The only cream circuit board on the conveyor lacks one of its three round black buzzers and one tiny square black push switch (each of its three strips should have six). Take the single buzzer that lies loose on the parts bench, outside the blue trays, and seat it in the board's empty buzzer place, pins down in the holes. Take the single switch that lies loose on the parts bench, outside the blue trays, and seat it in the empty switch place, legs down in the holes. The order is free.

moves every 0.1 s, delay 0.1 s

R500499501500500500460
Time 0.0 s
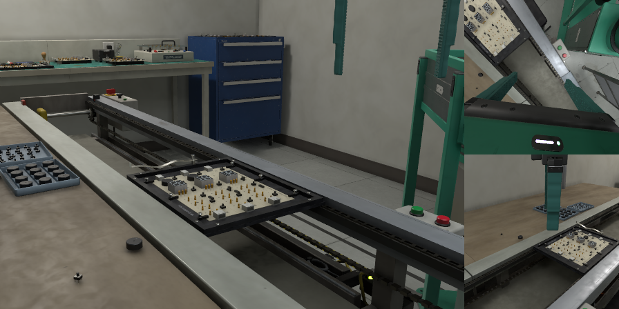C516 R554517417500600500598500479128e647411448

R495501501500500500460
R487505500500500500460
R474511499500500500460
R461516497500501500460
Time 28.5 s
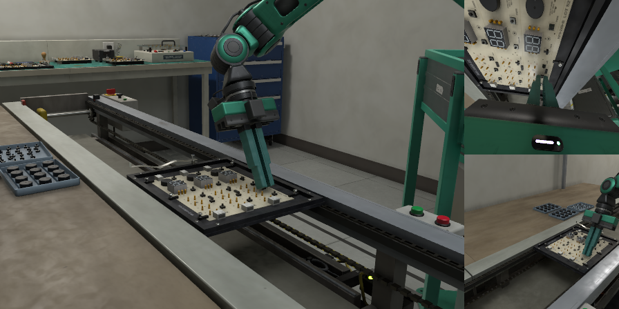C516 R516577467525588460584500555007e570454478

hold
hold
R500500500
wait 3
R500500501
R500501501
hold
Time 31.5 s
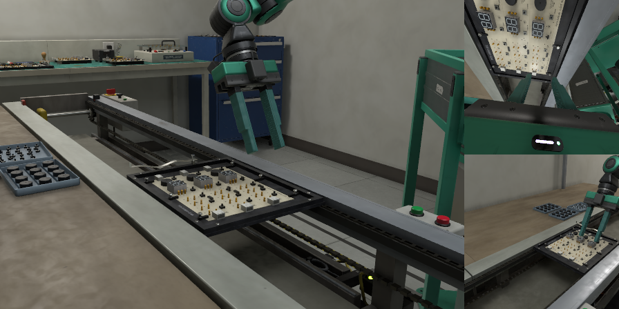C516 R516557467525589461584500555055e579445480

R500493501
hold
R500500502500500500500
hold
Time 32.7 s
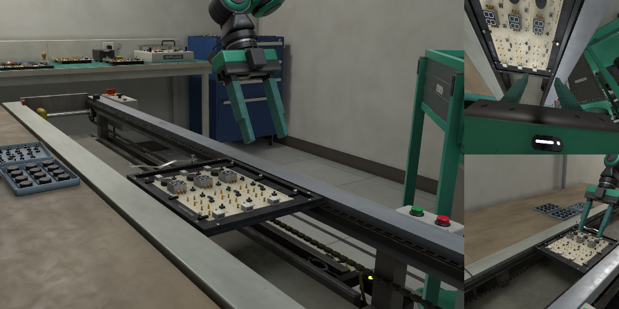C516 R516553467526588461584500555070e580445483

done
